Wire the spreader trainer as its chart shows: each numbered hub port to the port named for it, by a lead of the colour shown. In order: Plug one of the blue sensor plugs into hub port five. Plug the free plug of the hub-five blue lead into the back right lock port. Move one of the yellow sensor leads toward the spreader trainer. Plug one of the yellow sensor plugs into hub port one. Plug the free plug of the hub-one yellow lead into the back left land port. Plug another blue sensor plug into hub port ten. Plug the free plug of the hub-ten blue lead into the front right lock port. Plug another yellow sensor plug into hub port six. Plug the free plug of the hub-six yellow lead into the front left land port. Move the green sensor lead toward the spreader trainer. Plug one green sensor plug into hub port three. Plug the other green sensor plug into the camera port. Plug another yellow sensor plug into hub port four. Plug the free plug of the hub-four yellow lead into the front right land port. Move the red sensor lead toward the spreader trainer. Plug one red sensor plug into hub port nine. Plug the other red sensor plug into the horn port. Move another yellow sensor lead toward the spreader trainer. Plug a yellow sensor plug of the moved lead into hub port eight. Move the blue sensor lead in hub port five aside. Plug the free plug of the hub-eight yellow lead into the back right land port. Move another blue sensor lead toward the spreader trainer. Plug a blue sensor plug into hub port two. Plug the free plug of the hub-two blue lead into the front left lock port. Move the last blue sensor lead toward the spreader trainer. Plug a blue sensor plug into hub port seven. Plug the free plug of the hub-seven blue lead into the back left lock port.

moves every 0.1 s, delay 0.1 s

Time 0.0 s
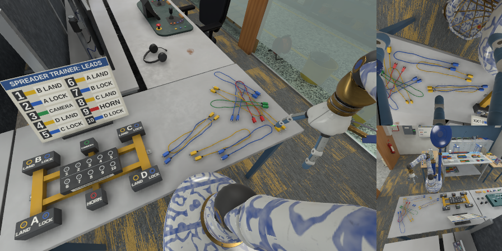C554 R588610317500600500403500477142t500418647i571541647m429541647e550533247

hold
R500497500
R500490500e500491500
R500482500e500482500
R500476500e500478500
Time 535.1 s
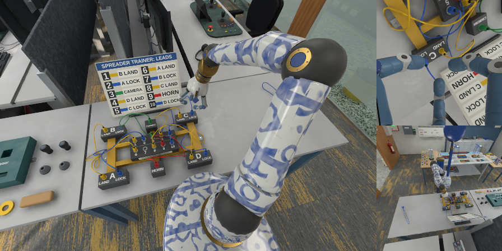C554 R505641386470595502430477568033t500471633i519511633m481511633e557547320

R538503538501519493500t500504500
R539503539501519494500
R538503539501518494500t500504499i497498498m503498498
R538503539502519494500t500502500i500499500m501500500
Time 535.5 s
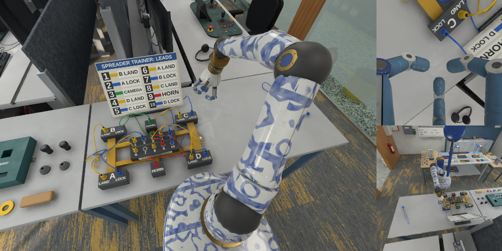C554 R522643403480598508450483585026t500477633i517510633m482510633e556552326

R538503538502519495500t500502499i497498499m503499499
R538503537503519495500t500504498i494497497m506497497
R536503537503518495500t500501501i501501501m499501501
R532502534503516496500t500500501
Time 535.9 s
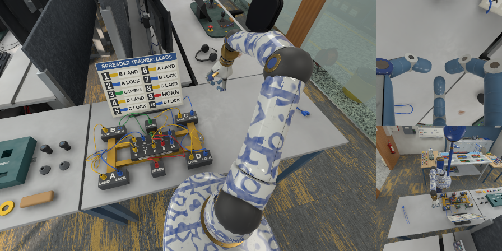C554 R539644419490599514474484595019t500480632i514508631m486509631e555559333

R524502526503512497500m496502502
R517501517503508497500
R512501513502506498500
R510501511502506498500
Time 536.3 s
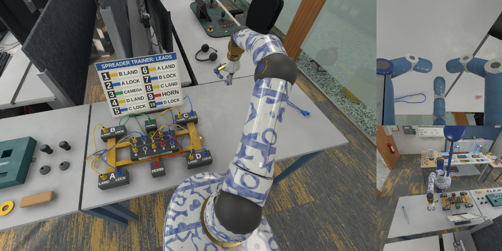C554 R550645430497598518491482598023t500480633i517510633m483510632e554567339

R506501507
hold
hold
hold
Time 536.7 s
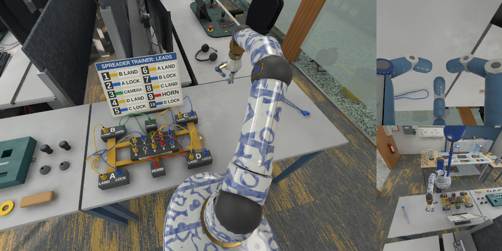C554 R553645433499598520496480598023t500480632i517510633m483510633e553569341

B500499500
B500493500
B500486500
B500478500
B500471500
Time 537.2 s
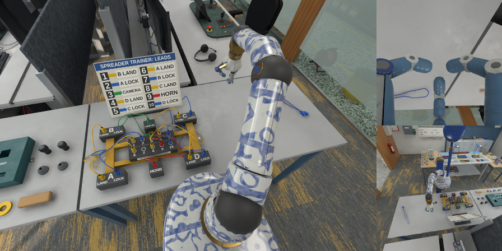C554 R553645433499598520495480598023t500480632i517510633m483510633e554569341

B500464500
B501458500
B501453500
B500449500
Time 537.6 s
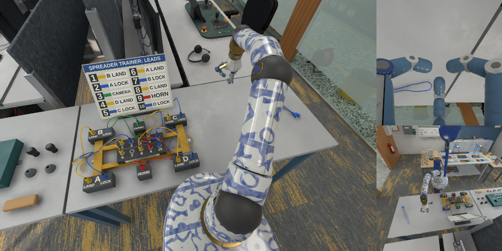C554 R553645433499598520495480598023t500480632i517510633m483510633e554569341

B500446500
B500444499
B500442499
B501443500
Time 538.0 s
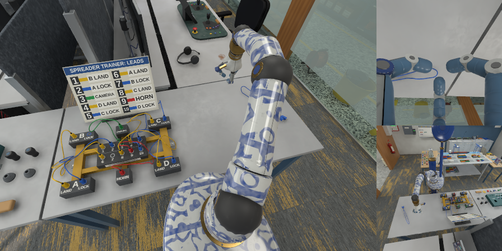C554 R553645433499598520495480598023t500480632i517510633m483510633e554569341

B501443500
B500445500
B500448500
B500453500
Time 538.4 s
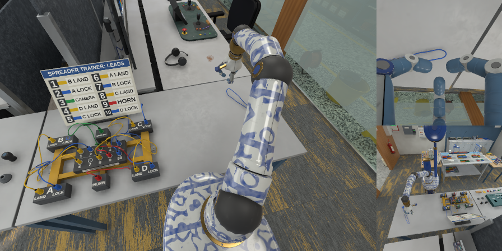C554 R553645433499598520495480598023t500480632i517510633m483510633e554569341

B500458500
B500463500
B501470499
B501477500
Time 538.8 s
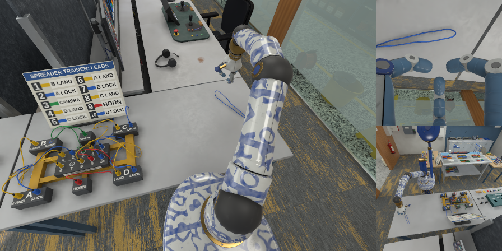C554 R553645433499598520495480598023t500480632i517510633m483510633e553569341

B500484500
hold
hold
hold
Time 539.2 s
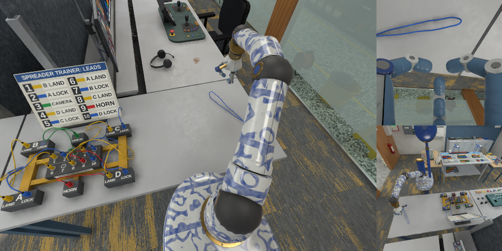C554 R553645433499598520496480598023t500480632i517510633m483510633e553569341

hold
hold
hold
R499510500
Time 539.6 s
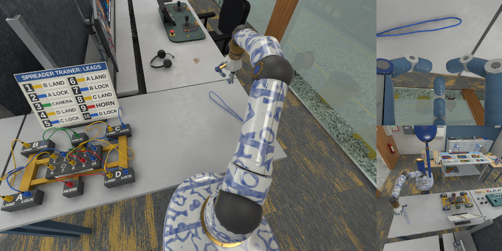C554 R553645433499598520495480598023t500480632i517510633m483510633e553569341

R498521500
R497532500
R496538500
R495539500
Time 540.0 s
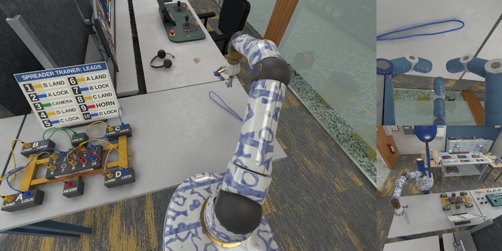C554 R553653433499598519495481598023t500480632i517510633m483510633e554571343

R496537499
R497529500
R498520500
R499510500500499500500
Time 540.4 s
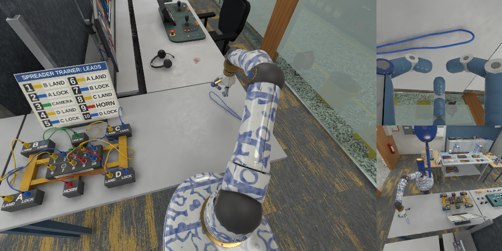C554 R551668433499598519495481598023t500480632i517510633m483510633e553577346

R500503499
hold
hold
hold
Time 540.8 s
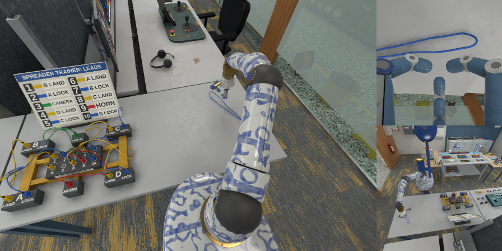C554 R551671433499598519494481598023t500480632i517510633m483510633e553578346

hold
hold
R501500501
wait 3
R501508500
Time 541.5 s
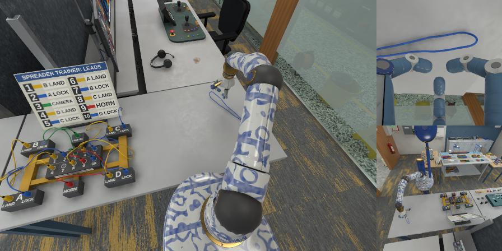C554 R551671433499598519494481598023t500480632i517510633m483510633e554579346

R503516500
R503520501
R503520501
R503519501
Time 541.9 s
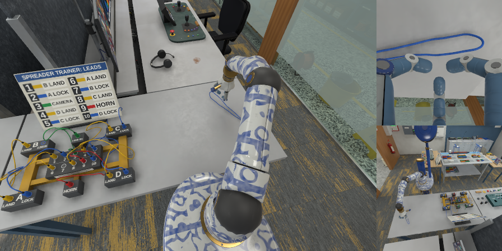C554 R552677434499598519494481598023t500480632i517510633m483510633e554582348

R503519501
R502517501
R501515502
R500513502
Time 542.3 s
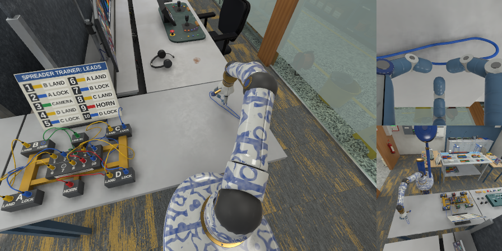C554 R553685434499598519494481598023t500480632i517510633m483510633e554587349

R500512502
R500512502
R500511502
R500507501
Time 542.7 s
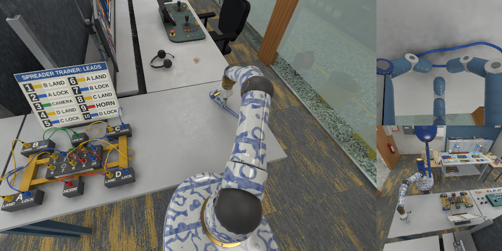C554 R553691435499598519494481598023t500480632i517510633m483510633e554592351

hold
hold
R500499500
Rt500503500i498498500m502499500
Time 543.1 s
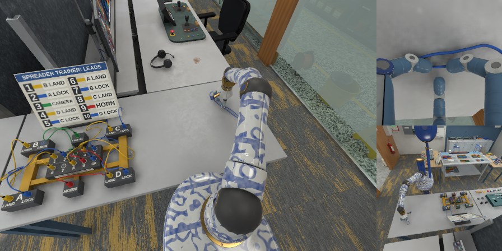C554 R553692435499598519494481598023t500480632i517510633m483510633e554593351

Rt500505500i496497500m504497500
Rt500505500i496497500
Rt500504500i495498500m504497500
Rt500504500i495498500m505498500
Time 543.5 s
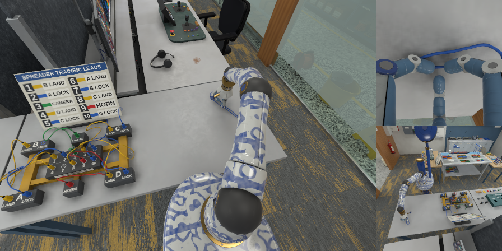C554 R553692435499598519494481598016t500485632i514508633m486508633e554593351

Rt500504500i495498500m505498500
Rt500504500i496497500m505498500
Rt500504500i496497500m504497500
Rt500505500i495497500m504497500
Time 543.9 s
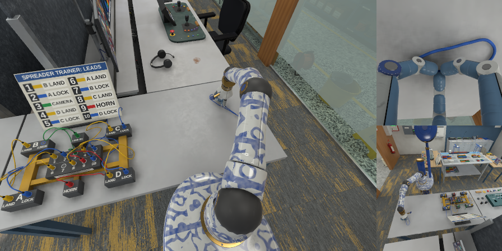C554 R553692435499598519494481598005t500489632i508505633m491505633e554593351

Rt500505500i495497500m505497500
Rt500505500i495497499m505497499
Rt500502498i496498497m503498497
R500499500t500504497i495497496m505497496
R500494500
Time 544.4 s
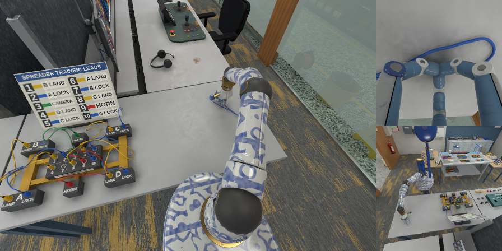C554 R553692435499598519494481598000t500493634i506504635m493504635e554593351

R500489500i494497496m506497496
R500486500
R500485500
R500482500
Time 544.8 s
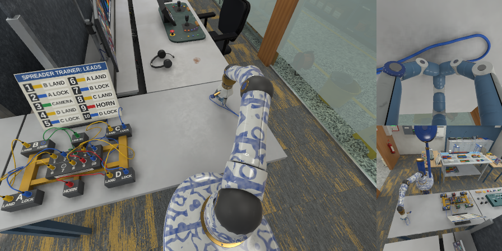C554 R553689435499598520494480598000t500493634i506503635m493504634e554591351

R500480500i495497496
R500479500e503489495
R500481499i495498496
R500488500
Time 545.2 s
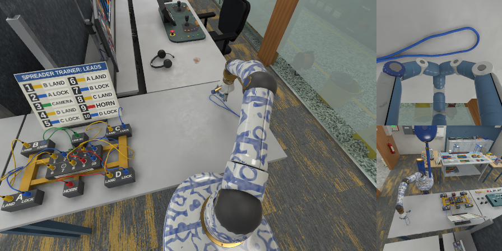C554 R553680435499598520494480598000t500493634i506503635m493504634e554586349

R500496500
hold
Rt500503497
R500500500500501500500
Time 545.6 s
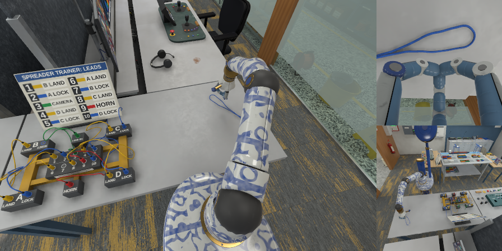C554 R553677435499598519494481598000t500493634i507504634m493504634e554584348

R499501500500504501500t500499498i499500497m502499497
R498501499499507501500t500491500i506505498m495503498
R497502499497511502500t500487501i511507499m490506499
R496503499496515503500t500489500i510507500m490506500
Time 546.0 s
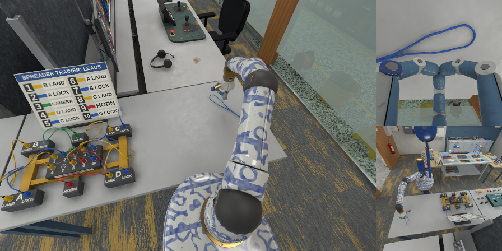C554 R553678435499598518502482598006t500488633i509506632m492505632e554585349

R496504499496517502500
R496504499496517502500i503501500
R495504499496517502500i501500500
R496504499496518502500
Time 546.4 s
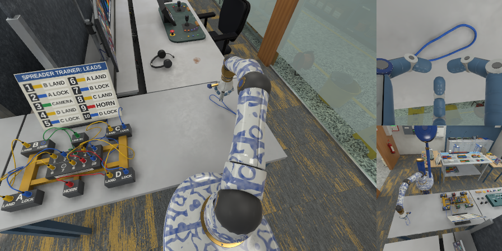C554 R551679435499599513527488595025t500479632i518511633m483510633e550588351

R496503499496518501500t500501500i500499500
R496504498495518501500
R496504498495518501500
R496504499496518501500
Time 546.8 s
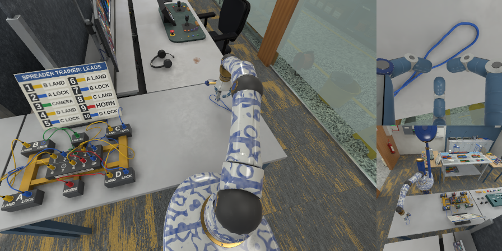C554 R549681434500600506552495585024t500480632i518510633m483510633e547592353

R497504499497516500500
R497503499497513500500
R498502499497510500500
R498501499498507500500
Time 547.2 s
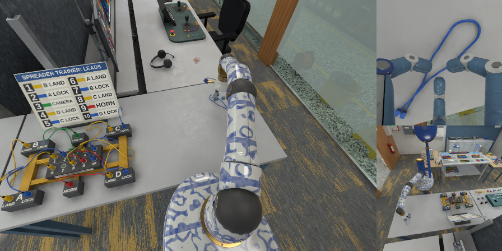C554 R548683433500600501570499571024t500480632i518510633m483510633e544597354

hold
hold
hold
R500508500
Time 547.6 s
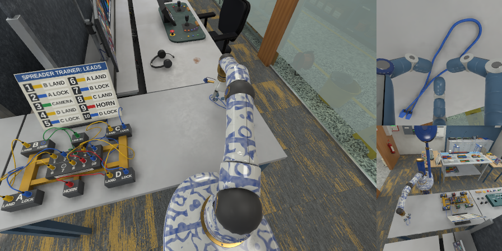C554 R547683433500600500573500568024t500480632i518510633m483510633e543599355

R500516500
R500518500
R501517500
R501514500
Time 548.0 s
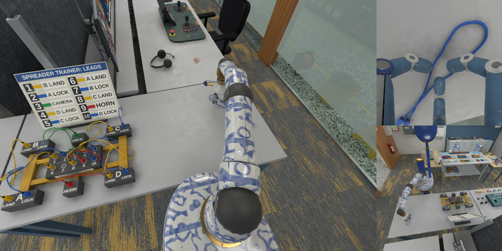C554 R547689433500600500573500568024t500480632i518510633m483510633e543603355

R500512500
R500510500
R500509500
R500505500
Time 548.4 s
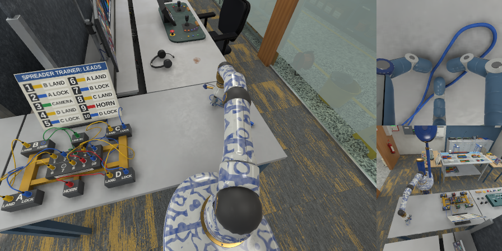C554 R547694433500600500573500568024t500480632i518510633m483510633e542607356

hold
hold
Rt500504500i496498500m504498500
hold
Rt500504501
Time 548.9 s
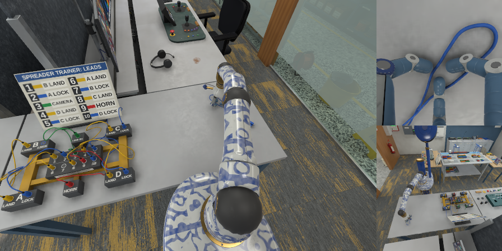C554 R547695433500600500573499568020t500482632i516509632m485509632e542608356

Rt500503501i496498501m503498501
Rt500503501i496498501m503498501
Rt500503501m503498501
Rt500504500i496498500m504498500
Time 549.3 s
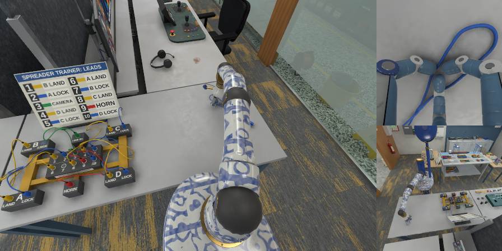C554 R547695433500600500573500568010t500487632i511506632m489507632e542608356

Rt500504500i496498500m504498500
Rt500504500i496498500m504498500
Rt500504500i496498500m504498500
Rt500505500i496498500m504497500
Rt500505500i499500500m504497500
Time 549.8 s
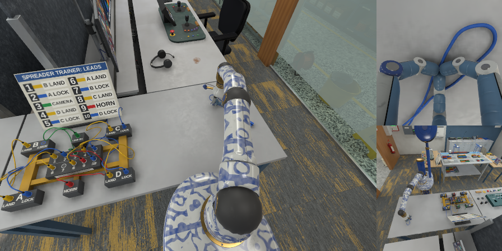C554 R547694433500600500573499568003t500491633i508505633m492505633e542608356

Rt500501499i499499499m501499499
Rt500504497i494496496m505496496
R501504500t500507494i490494492m509494492
Rt500510493i487492490m512492490
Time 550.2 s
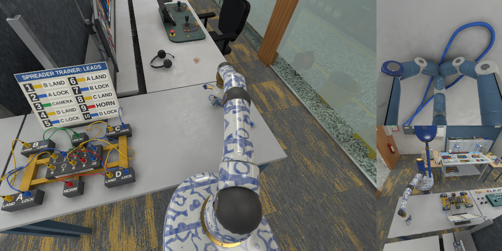C554 R547694433500600500573500568001t500492633i508505633m493505633e542607356

hold
Ri488494491
R500501500
R500497500
R500493500
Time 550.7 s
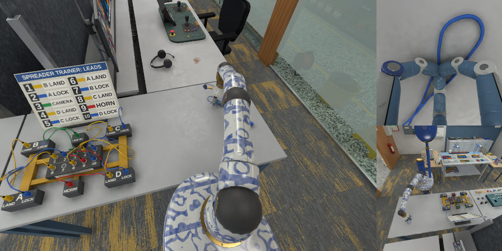C554 R547694433500600500573500568000t500492633i507504633m493505633e542608356

R501490500
R501489499
R500489497
R500487496
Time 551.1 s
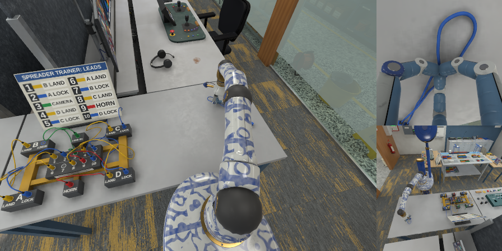C554 R547690433500600500573500568000t500492633i507504633m493505633e543605355

R500485494
R500483493
R500483493
R500487494
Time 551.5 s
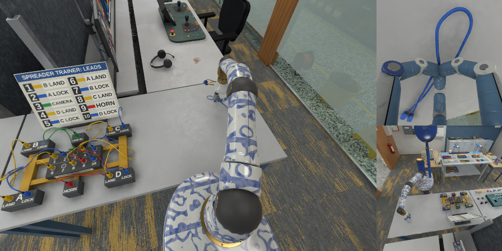C554 R547684430500600501573499568000t500492633i507504633m493505633e544595354

hold
hold
hold
hold
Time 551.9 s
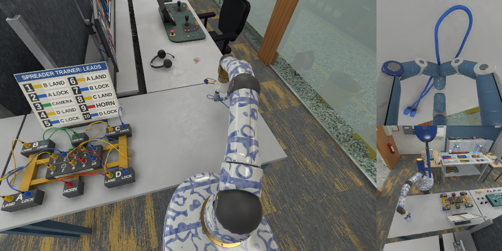C554 R547682429500600500573500568000t500492633i507504633m494505633e544591353

hold
R501489494501500499500t500510493i487493490m512492490e506483494
R502477487502500498500i487493489m513492489e507465488
R503466479502500498500
R504460475502500497500t500511492
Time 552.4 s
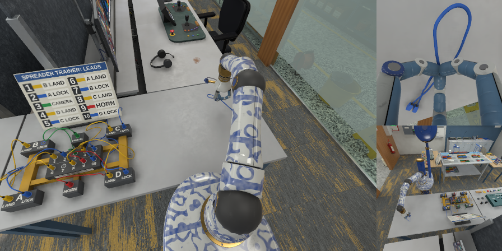C554 R548677427502600502573497568000t500492633i507504633m494505633e546584350

R504456474503500496500
R504455474503500496500
R503455475502500497500
R503454476502500497500
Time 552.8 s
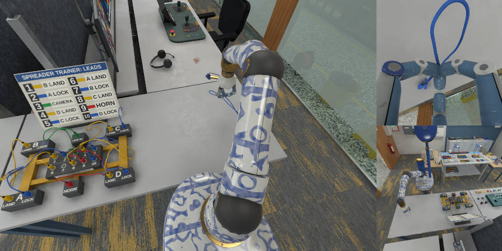C554 R550659416507599507573490568000t500492633i507504633m494505633e546562338

R503453478502500496500
R503452480502500496500
R502452482502500496500
R502451484503500496500
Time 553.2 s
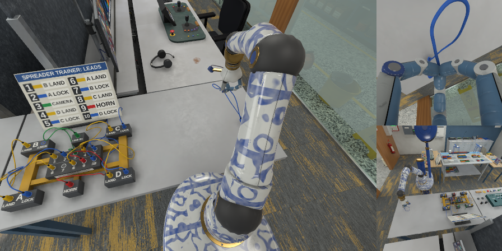C554 R551639407512599512572483568000t500492633i507504633m494505633e543546324

R502450486503500496500
R502449488502501497500
R501450490502501497500
R501449491503500496500
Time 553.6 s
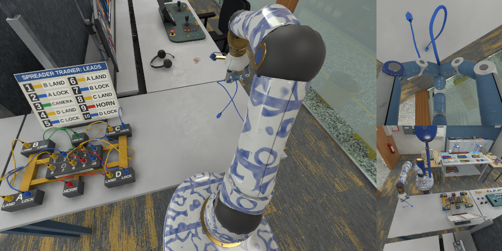C554 R552618400517597517571476566000t500492633i507504633m494505633e539537311

R501449491503500496500
R501449491503500496500
R501453492503500496500
R501457493502500497500m513491489
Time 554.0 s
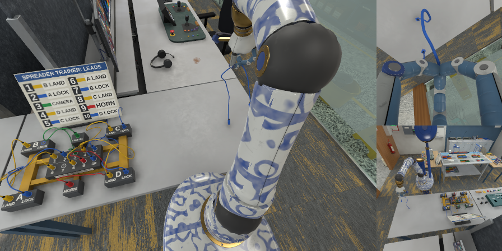C554 R553596396523595522569468565000t500493633i507504633m494505633e536533302

R501466494501500498500
R501475496501500498500
R500487498
hold
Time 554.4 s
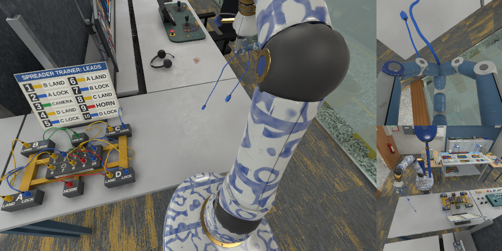C554 R553581394526593525568464564000t500492633i507504633m494505633e535531298

hold
hold
hold
hold
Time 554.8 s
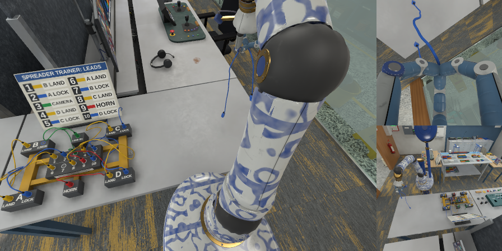C554 R553580394527593525568464564000t500492633i507504633m494505633e535531298

hold
hold
hold
hold
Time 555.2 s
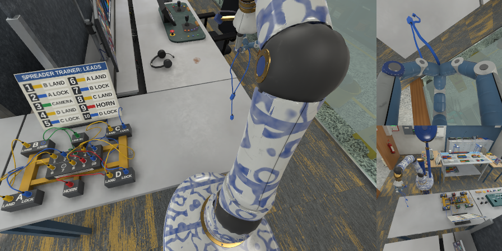C554 R553580394527593525568464564000t500492633i507504633m494505633e535531298

hold
hold
hold
B500505500
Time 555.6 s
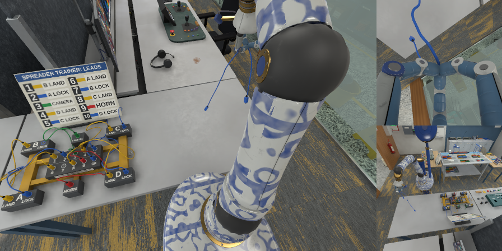C554 R553580394527593525568464564000t500492633i507504633m494505633e535531298

B500515500
B500525500
B500533500
B499539500
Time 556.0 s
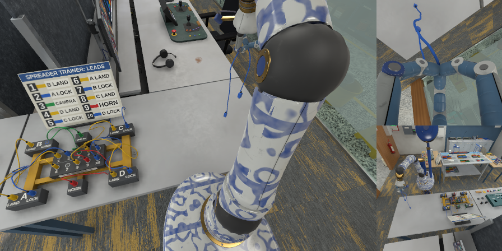C554 R553580394526593525568464564000t500492633i507504633m494505633e534531298

B499545500
B500549500
B500550500
B500549500
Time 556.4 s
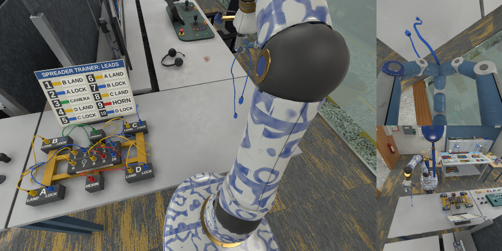C554 R553580394526593525568464564000t500492633i507504633m494505633e535531298

R501499499 B499545500
B499540500
B500534500
B500526500
